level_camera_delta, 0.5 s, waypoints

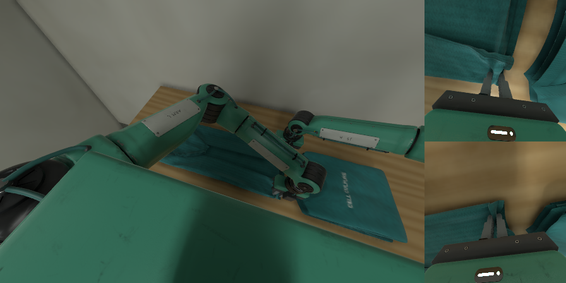R 332 616 345, 0 100 0, 95 -1 -32, 8. L 273 615 140, -6 100 1, 95 6 -32, 16. Base. Head 18 57. Camera 632, 0 84 54, 100 0 0

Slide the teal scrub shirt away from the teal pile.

R499504500500499502497 L494504502500500501492 B500500500
